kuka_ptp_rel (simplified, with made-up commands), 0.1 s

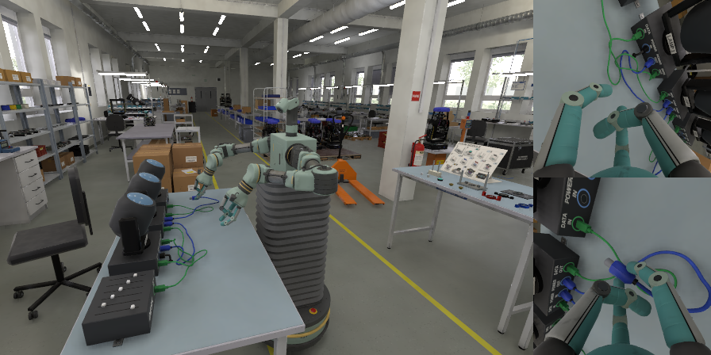R joints 78 32 -86 114 86 -110 -58, 549 -131 940, 48 -6 -88, -87 10 -48, 26, tips 0 28 102, 17 7 151, -16 3 152. L joints 97 83 -99 133 76 -75 -100, 473 383 1019, 65 0 -76, 76 0 65, 36, tips 0 -28 102, 22 -12 147, -21 -13 147. Torso joints 386. Base. Camera 584 1410 1505, -27 -92 -29, -96 28 1

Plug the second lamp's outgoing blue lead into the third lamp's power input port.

R: PTP_REL {A1 -1.18, A2 0.70, A3 1.28, A4 -3.84, A5 -2.23, A6 3.49, A7 -6.06}
R: GRIP(11.5)
L: GRIP(35.9)
